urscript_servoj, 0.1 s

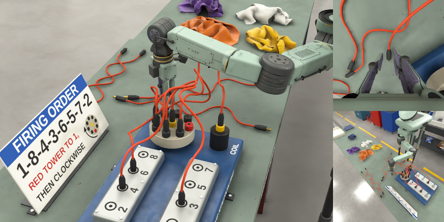R joints -76 97 83 84 81 99 116, 696 309 70, -3 -5 -100, -82 57 -1, 28. Torso joints 621. Base. Camera 137 1489 911, 35 -75 -57, -90 -43 0
servoj([-1.3316, 1.6850, 1.4492, 1.4634, 1.4153, 1.7221, 2.0244])
rq_move(195)
set_torso([0.621])
set_base([0.000, 0.000, 0.0000])

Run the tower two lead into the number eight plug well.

servoj([-1.3393, 1.6627, 1.4725, 1.4857, 1.4451, 1.6928, 2.0218])
set_base([0.000, 0.000, -0.0006])
